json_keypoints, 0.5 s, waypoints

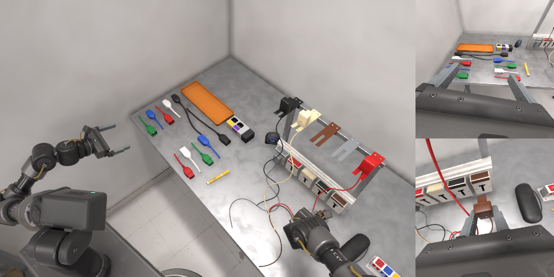R 635 -328 141, 73 -16 -66, -21 -98 -1, 34. L 405 469 268, 91 -16 -38, -25 -95 -19, 110. Camera 128 -305 1191, 42 41 -81, 63 -78 -7
{"right": {"points": [546.8, -309.5, 221.0, 640.4, -301.8, 141.6, 628.9, -354.5, 141.2]}, "left": {"points": [295.1, 489.0, 313.4, 388.4, 407.7, 255.6, 420.7, 531.2, 280.6]}}

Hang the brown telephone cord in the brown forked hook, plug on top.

{"right": {"points": [516.8, -270.6, 334.2, 606.6, -279.9, 254.6, 602.3, -299.4, 254.5]}, "left": {"points": [293.7, 489.1, 313.8, 387.0, 408.0, 256.1, 419.3, 531.4, 281.0]}}
